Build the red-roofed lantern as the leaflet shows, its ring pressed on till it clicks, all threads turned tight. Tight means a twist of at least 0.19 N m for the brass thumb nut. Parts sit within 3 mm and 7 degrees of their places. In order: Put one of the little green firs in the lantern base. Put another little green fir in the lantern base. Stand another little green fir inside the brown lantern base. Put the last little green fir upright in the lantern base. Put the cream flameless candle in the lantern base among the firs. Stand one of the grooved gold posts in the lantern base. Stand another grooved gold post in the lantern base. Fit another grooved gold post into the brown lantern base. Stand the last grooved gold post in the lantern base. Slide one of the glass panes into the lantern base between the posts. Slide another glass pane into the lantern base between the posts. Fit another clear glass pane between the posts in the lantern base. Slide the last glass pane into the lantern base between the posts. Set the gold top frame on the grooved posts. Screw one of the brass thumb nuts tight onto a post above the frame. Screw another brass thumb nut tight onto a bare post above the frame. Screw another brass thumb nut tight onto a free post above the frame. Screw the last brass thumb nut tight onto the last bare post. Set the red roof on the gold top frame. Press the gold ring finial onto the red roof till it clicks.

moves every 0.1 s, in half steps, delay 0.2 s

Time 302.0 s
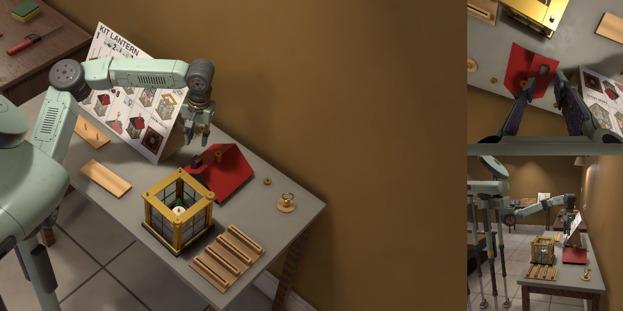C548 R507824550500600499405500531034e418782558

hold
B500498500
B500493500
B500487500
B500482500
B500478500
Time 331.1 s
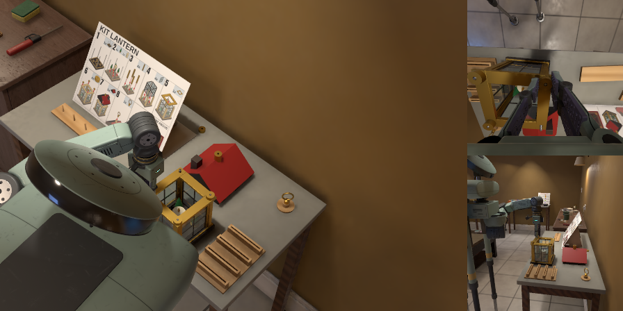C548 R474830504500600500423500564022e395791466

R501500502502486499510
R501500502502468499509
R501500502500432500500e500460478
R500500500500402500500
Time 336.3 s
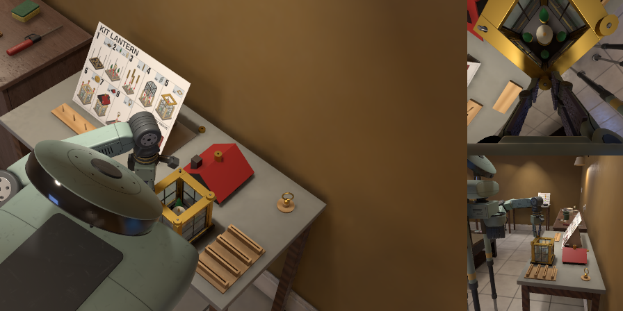C548 R474830504500600500490500400022e395785464

R499500503502612499500e499500496
R499500503502610499500e502490493
R499500503502610499500e500496496
R501500502502612499500e499502498
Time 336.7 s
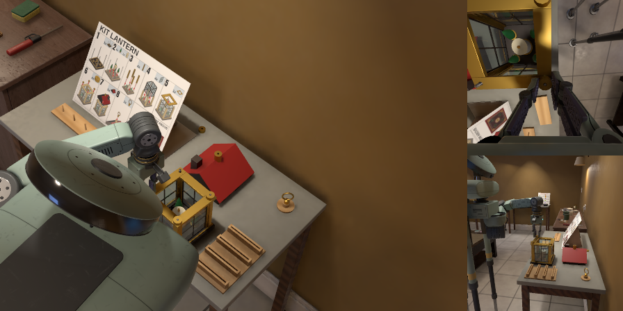C548 R474830504500600500422500437022e395786464

R501500502502614499500e499500498
R501500502500610500500e499506503
R501500502500612500500
R501500502500602500500e499548526
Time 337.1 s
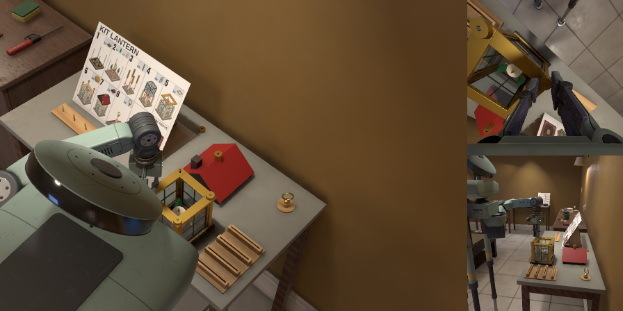C548 R474830504500600500401500512022e395785463

R501500502500568500500
hold
hold
hold
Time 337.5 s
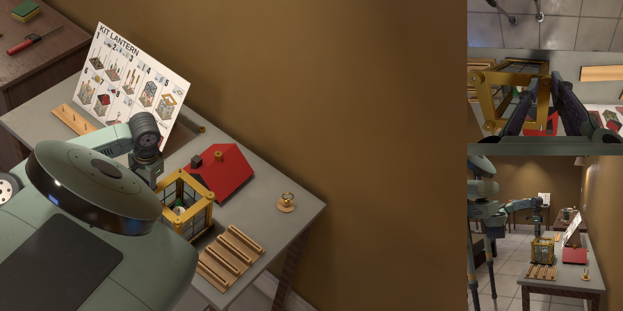C548 R474830504500600500424500565022e395792467

R501500502500486500510e497488493
R501500502500468500509e497456475
R500500500500432500500e501426459
R500500500500402500500
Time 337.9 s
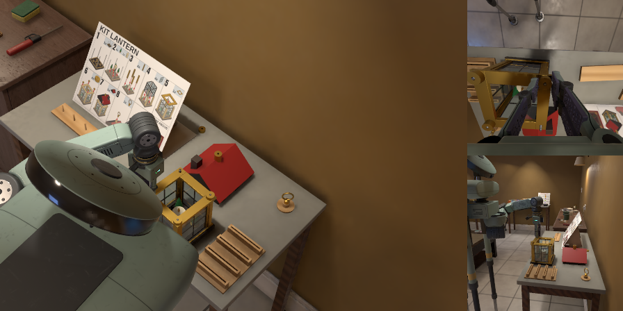C548 R474830504500600500421500561026e395792467

R500500500502386499500e507446469
R501500502501382497500
R500500500499382498500e504482488
R500500500500384500500e500498500
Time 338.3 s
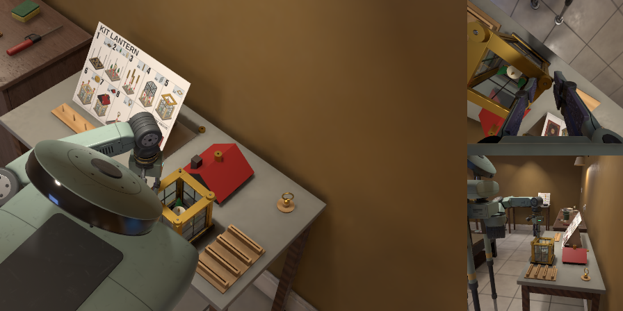C548 R474830504500600501400500497031e396778460

R500500500500384500500e500506504
R500500500500384500500e500500500
R500500500500382500500e499498498
R498500501500382500500e500500500
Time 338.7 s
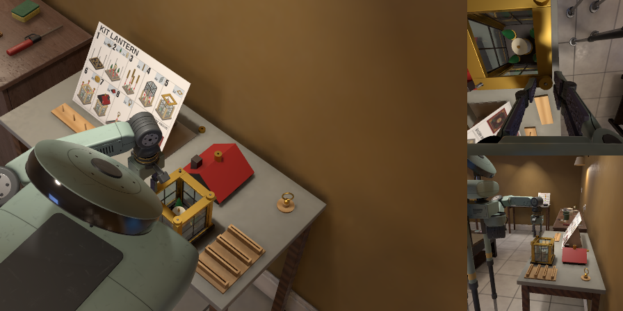C548 R474830504500600500435500424031e397775459

R498500501500382500500e497508503
R498500501500380500500e499500498
R500500500500382500500e501496497
R500500500500382500500e498502501
